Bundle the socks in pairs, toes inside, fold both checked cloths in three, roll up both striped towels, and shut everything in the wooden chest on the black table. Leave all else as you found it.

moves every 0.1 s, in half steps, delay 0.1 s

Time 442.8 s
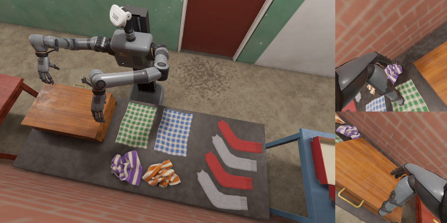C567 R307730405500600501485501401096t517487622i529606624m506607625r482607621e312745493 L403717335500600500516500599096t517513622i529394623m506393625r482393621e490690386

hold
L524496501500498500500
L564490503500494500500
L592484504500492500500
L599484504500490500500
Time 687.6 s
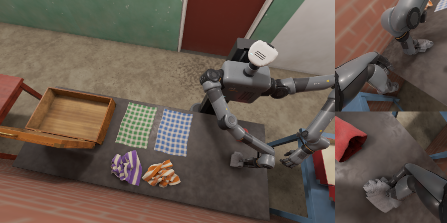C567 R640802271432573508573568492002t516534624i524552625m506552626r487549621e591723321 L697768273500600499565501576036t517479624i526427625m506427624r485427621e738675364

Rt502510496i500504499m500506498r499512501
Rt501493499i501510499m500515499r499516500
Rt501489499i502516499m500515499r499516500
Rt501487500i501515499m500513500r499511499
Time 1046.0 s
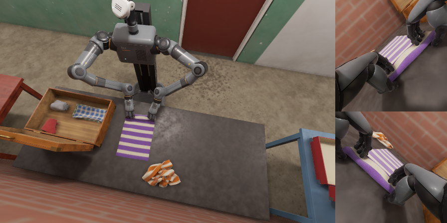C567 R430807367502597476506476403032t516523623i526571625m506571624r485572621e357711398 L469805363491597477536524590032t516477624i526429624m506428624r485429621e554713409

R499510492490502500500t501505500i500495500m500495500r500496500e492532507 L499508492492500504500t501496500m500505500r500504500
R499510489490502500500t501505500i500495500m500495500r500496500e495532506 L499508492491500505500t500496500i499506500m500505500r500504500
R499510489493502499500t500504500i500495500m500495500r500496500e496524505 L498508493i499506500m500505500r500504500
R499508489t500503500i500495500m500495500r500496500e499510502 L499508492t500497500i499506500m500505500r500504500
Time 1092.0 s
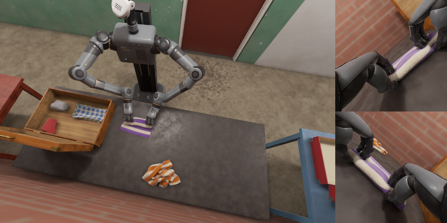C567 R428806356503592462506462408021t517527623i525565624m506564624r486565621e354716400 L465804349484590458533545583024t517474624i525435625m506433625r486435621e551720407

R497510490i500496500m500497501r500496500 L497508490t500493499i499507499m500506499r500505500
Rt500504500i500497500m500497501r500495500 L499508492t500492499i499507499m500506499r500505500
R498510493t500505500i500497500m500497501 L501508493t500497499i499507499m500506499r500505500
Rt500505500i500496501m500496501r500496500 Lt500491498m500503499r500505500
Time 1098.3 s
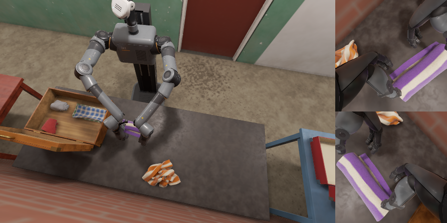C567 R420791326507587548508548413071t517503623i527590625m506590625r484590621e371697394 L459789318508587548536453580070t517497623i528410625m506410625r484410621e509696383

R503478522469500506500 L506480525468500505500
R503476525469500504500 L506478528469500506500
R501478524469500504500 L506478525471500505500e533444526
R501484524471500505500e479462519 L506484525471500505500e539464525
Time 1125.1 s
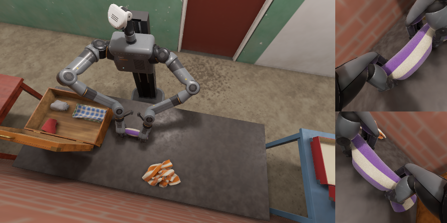C567 R418799326500600500498500400019t517528623i525563625m506563624r486558621e352696380 L456797317500600500543500590018t517471624i525437625m506436624r486442621e544725381

R487444500500494500500e488452518 L489444504500496500500
R486438499502494501500 L487438507500494500500
R486438499502494501500 L487436507500494500500
R486438499500492500500 L488436506501494498500
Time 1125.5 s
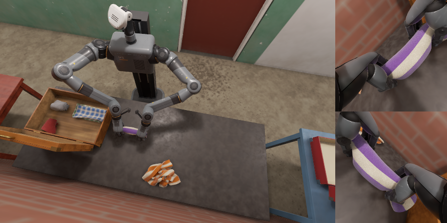C567 R416788326500600500502500400019t517528623i525563625m506563624r486558621e348686384 L453786319500600500539500592018t517471624i525437625m506436624r486442621e544720380

R483438499500492500500 L485438506501494498500
R473442499500490500500e479458537 L474442510500492500500e487476484
R461446497500488500500e474458543 L463446514500490500500e478480480
R457450499500488500500e467472545 L459450516500488500500e471486475
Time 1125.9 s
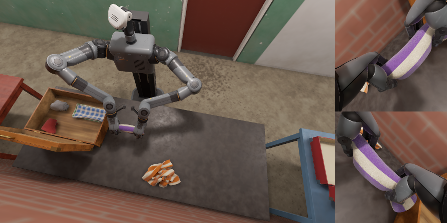C567 R411775325500600500509500400019t517528623i525563625m506563624r486558621e343677392 L449773320500600500534500594018t517471624i525437625m506436624r486442621e541715377

R456450498502488501500e459488549 L458450515500488500500
R456450498502488501500e464488548 L458450515500488500500
R458452498500488500500e474480546 L460452515500488500500
R476470499 L477470510
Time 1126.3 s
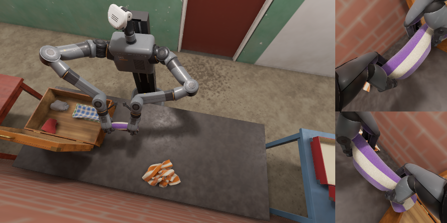C567 R401764325500600500517500402019t517528623i525563625m506563624r486558621e335674403 L440762324500600500526500597018t517471624i525437625m506436624r486442621e534712372

hold
L501500498
hold
hold
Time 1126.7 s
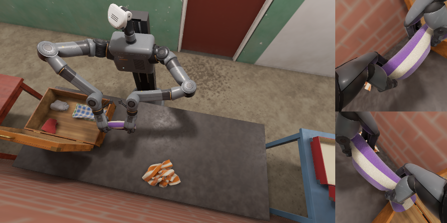C567 R400762325500600500519500402019t517528623i525563625m506563624r486558621e335673404 L438760324500600500524500597018t517471624i525437625m506436624r486442621e533712371

hold
R498498503 L499498502
hold
hold
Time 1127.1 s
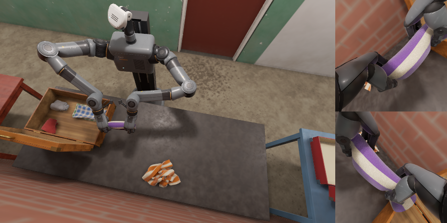C567 R399762325501600500519500402019t517528623i525563625m506563624r486558621e335673404 L438760324500600500524500597018t517471624i525437625m506436624r486442621e533712371

L500500500
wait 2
B500500496
R500500500 B500500485
B500500469
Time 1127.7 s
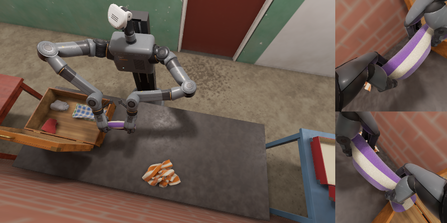C567 R399762325500600500519500402019t517528623i525563625m506563624r486558621e334673405 L437760324500600500525500597018t517471624i525437625m506436624r486442621e532712370

R496500502 L496500502 B500500453
R493500502 L493500502 B500500441
B500500432
L497498500 B500500428
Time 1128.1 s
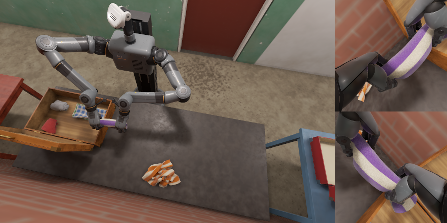C567 R379762333500600500504500400019t517528623i525563625m506563624r486558621e326673424 L417760327500600500538500592018t517471624i525437625m506436624r486442621e516712357

B500500428
B500500432
B500500438
L502500501 B500500449
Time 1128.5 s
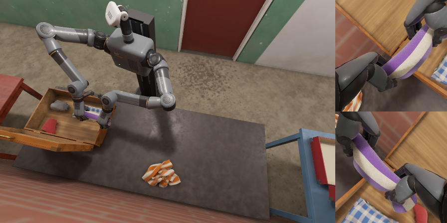C567 R354762349501600500484500401019t517528623i525563625m506563624r486558621e321673449 L390760335500600500557500582018t517471624i525437625m506436624r486442621e493712344

B500500462
L504500498 B500500478
R504500498
R505500497 L505500497
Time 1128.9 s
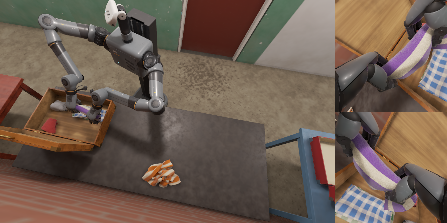C567 R343762358501600500474500404019t517528623i525563625m506563624r486558621e321673458 L377760341500600500565500576018t517471624i525438625m506436624r486442621e484712340

L504500498
hold
hold
hold
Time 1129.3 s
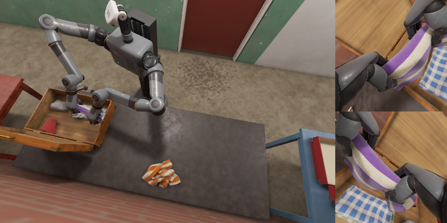C567 R344762358500600500474500403019t517528623i525563625m506563624r486558621e321673457 L378760340500600500564500577018t517471624i525438625m506436624r486442621e485712340

hold
hold
hold
hold
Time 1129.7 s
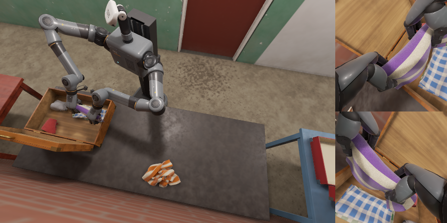C567 R344762358500600500474500403019t517528623i525563625m506563624r486558621e321673457 L378760340500600500564500577018t517471624i525438625m506436624r486442621e485712340

hold
hold
R478500485500496500500 L481500492500496500500
R454502471499490502500e492518497 L460502483497490500500
R442504464497488500500 L447504481497488500500
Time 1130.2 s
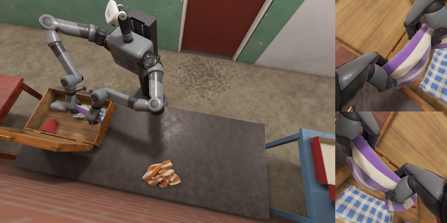C567 R340762355500600500478500403019t517528623i525563625m506563624r486558621e320674456 L375760339500600499562501579018t517471624i525438625m506436624r486442621e480713340

R439506464497488500500 L447504481497488500500
R443502465497488500500 L449500480496488502500
R446500468496488502500 L452502480496488502500
R448498466498488503500e501510480 L452502483499488502500
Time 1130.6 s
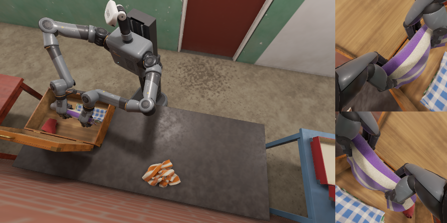C567 R327763347500600498486498401019t517528623i525563625m506563624r486558621e320676453 L363761334500600498554502584018t517471624i525438625m506436624r486442621e468714341

R445504466499488502500e499516476 L452504483499488502500
R454518474497492500500e499516476 L460518486496490502500
R467530481496494502500 L470530489496494502500
R476536486496494502500 L478536493496496502500
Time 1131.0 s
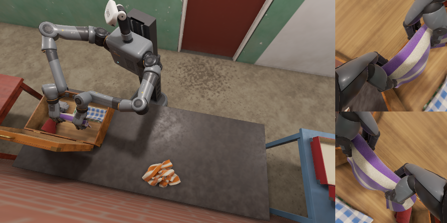C567 R317766341499600496493496400019t517528623i525563625m506563624r486558621e320679448 L354764331499600496548504588018t516471624i525438625m506436624r486442621e459716343

R476536486 L479536491497496500500
R476536486497496500500 L478538493497494500500
R474536484497494500500 L475538493499494502500
R473538486497494500500 L475538493498496503500e473512512
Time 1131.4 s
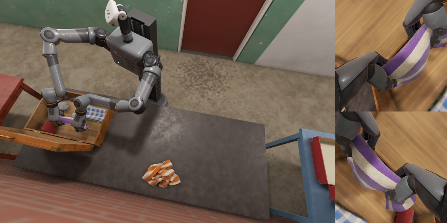C567 R312774338499600494497494400019t517528623i525563625m506563624r486558621e320685443 L349772329499600495545505589018t516471624i525438625m506436624r486442621e453720345

R476538486 L478538493496496502500
R485538490499498502500 L488538496
R495538493 L497540498
R500540497 L500542497
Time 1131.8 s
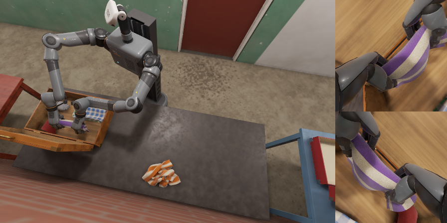C567 R308783336499600493499493400019t517528623i525563625m506563624r486558621e320691439 L346781328499600493543507590018t516471624i525438625m506436624r486442621e449723348

R501542498e497532490 L500542497
R498542496e497538495 L501542498
R498542499e497538495 L501540498
R500534500e497532498 L500534500
